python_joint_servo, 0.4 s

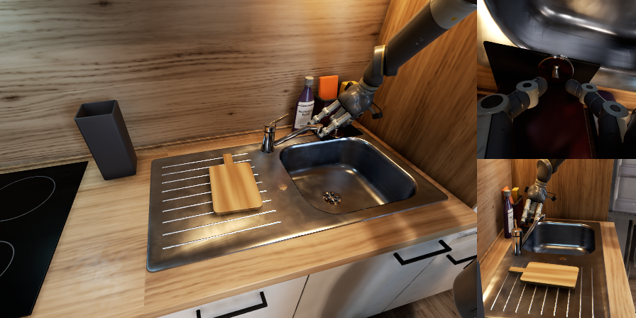R joints 4 48 -8 87 18 33 -138, 763 -85 946, 33 6 -94, -17 99 0, 25, tips 0 -26 176, 30 124 157, 0 23 178, -30 124 157. Torso joints 841. Camera 83 497 1416, 76 -19 -62, -25 -97 -1
arm.servo_j([0.067, 0.838, -0.139, 1.527, 0.309, 0.567, -2.403])
arm.gripper.move(0.025)
arm.move_thumb(0.000, -0.026, 0.176)
arm.move_index(0.030, 0.124, 0.157)
arm.move_middle(0.000, 0.023, 0.178)
arm.move_ring(-0.030, 0.124, 0.157)
torso.move(0.841)

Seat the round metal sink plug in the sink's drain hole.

arm.servo_j([0.076, 0.885, -0.122, 1.503, 0.320, 0.534, -2.397])
arm.gripper.move(0.026)
arm.move_index(0.030, 0.125, 0.157)
arm.move_ring(-0.030, 0.125, 0.157)
